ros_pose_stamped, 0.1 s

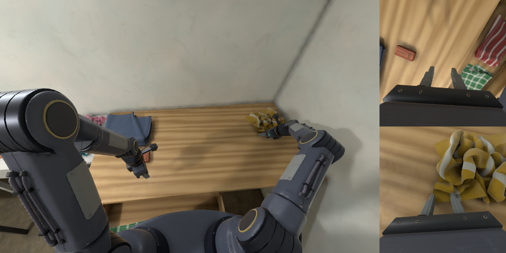R 618 -557 817, 50 18 -85, 33 -94 0, 38. L 380 171 926, 3 -8 -100, -94 -35 0, 42. Base. Head -6 49. Camera 66 -9 1596, 65 -6 -76, -10 -100 0
right_pose: {position: {x: 0.6181, y: -0.5566, z: 0.8169}, orientation: {x: -0.947, y: -0.162, z: -0.273, w: 0.046}}
right_gripper: {position: 0.0383}
left_pose: {position: {x: 0.3795, y: 0.1713, z: 0.9256}, orientation: {x: 0.820, y: -0.570, z: 0.036, w: 0.024}}
left_gripper: {position: 0.0422}
base: {forward: 0.0000, left: 0.0000, turn_left: 0.000}
head: {pan: -0.098, tilt: 0.851}

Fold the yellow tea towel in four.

right_pose: {position: {x: 0.6174, y: -0.5566, z: 0.8128}, orientation: {x: -0.948, y: -0.162, z: -0.272, w: 0.047}}
left_pose: {position: {x: 0.3798, y: 0.1711, z: 0.9254}, orientation: {x: 0.820, y: -0.570, z: 0.035, w: 0.025}}
